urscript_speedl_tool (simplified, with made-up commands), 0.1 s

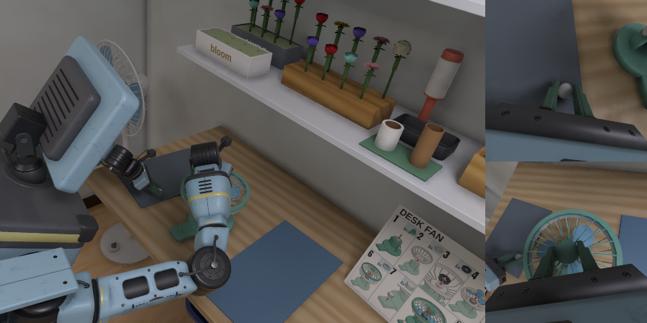R 30 765 971, 20 79 58, 95 -1 -32, 41. L -173 941 1081, 58 77 25, 38 0 -92, 27. Base. Camera 967, 8 58 81, 99 -14 0

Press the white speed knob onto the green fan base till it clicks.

right: speedl(in_tool([0.029, 0.001, -0.041, 0.00, 0.00, 0.00]), a=5)
right: rq_move(182)
left: speedl(in_tool([0.000, 0.000, 0.000, 0.00, 0.00, 0.00]), a=5)
left: rq_move(255)
set_base([0.000, 0.000, 0.00])
